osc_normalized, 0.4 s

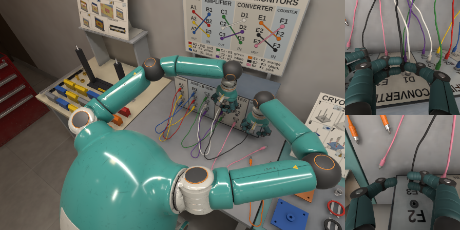R 529 -280 75, 12 0 -99, -4 100 0, 19, tips 0 -19 130, 12 17 131, -12 17 130. L 512 -125 178, 12 11 -99, 6 99 12, 4, tips 0 12 130, 12 -9 131, -12 -10 131. Base. Camera -116 -351 868, 52 43 -74, 55 -83 -10

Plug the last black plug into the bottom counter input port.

[-0.083, -0.300, -0.008, 0.006, -0.003, -0.055, 0.70, 0.000, 0.000, 0.000, 0.000, 0.000, 0.000, 0.000, 0.000, 0.000, 0.062, -0.254, -0.236, 0.000, 0.000, 0.000, 1.00, 0.000, -0.008, -0.008, 0.000, 0.009, -0.008, 0.000, 0.004, -0.008, 0.000, 0.000, 0.000]
